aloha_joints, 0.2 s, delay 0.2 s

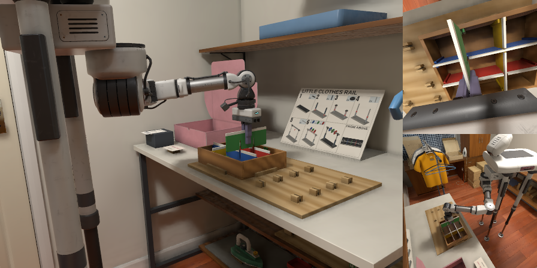R joints -82 86 86 98 -86 -95 -32, 680 289 116, 0 0 -100, -28 96 0, 3. Torso joints 634. Base. Camera 227 -753 374, 25 95 -20, 96 -27 -5
[-1.432, 1.498, 1.495, 1.709, -1.508, -1.655, -0.556, 0.03, 0.634, 0.000, 0.000, 0.000]

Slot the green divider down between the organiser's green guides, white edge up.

[-1.434, 1.470, 1.519, 1.709, -1.476, -1.636, -0.554, 0.00, 0.634, 0.000, 0.000, 0.000]
